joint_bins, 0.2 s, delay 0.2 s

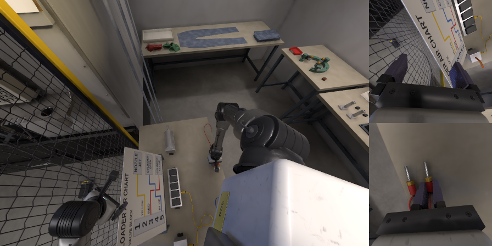R joints 21 47 -119 77 13 -10 -24, 53 -338 17, -15 25 -96, 86 51 0, 14. L joints 42 24 -52 118 50 -108 150, 434 68 466, 11 -15 -98, -98 14 -13, 94. Torso joints 712. Base. Camera 186 -61 1024, 19 -46 -87, -92 -39 0

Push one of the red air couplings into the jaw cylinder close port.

124 143 143 146 127 123 136 0 128 128 128 128 128 128 128 255 128 128 128 128
